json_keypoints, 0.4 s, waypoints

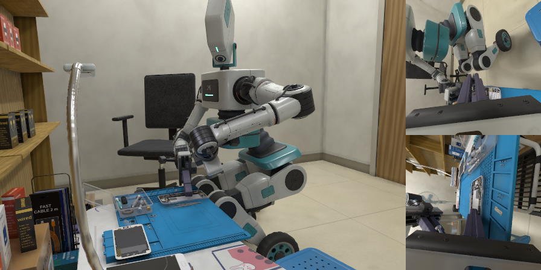R 356 325 18, 18 92 -35, -7 -34 -94, 0. L 271 344 94, -39 -74 -55, -12 63 -77, 9. Camera 631 1286 373, -32 -93 -16, -94 33 -3
{"right": {"points": [335.0, 214.8, 59.8, 357.1, 328.7, 27.8, 355.8, 321.9, 9.0]}, "left": {"points": [317.0, 433.1, 160.4, 269.0, 353.4, 83.2, 272.3, 335.1, 105.5]}}

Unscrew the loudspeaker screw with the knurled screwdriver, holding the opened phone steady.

{"right": {"points": [335.0, 214.9, 58.7, 357.2, 328.6, 25.9, 355.7, 321.7, 7.2]}, "left": {"points": [328.6, 449.1, 150.6, 284.5, 361.6, 80.6, 295.6, 349.1, 92.2]}}
